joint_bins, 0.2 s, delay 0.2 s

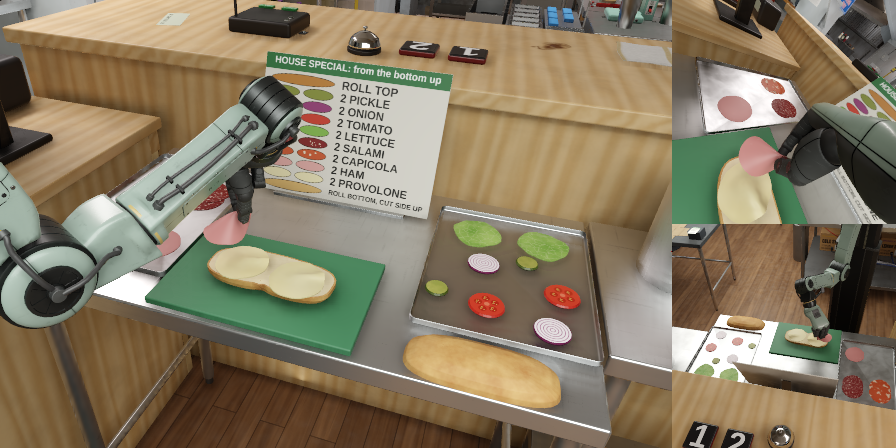R joints 14 10 102 34 -95 -59, 565 9 116, 0 1 -100, 59 81 1, 0, tips 19 47 147, 22 67 149, 8 54 76, -14 52 67. Torso joints 787. Base. Camera -44 -516 609, 73 40 -54, 50 -86 4

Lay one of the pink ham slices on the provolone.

146 127 130 126 131 134 0 128 128 128 128 128 128 128 128 128 128 128 128 128 128 128 128
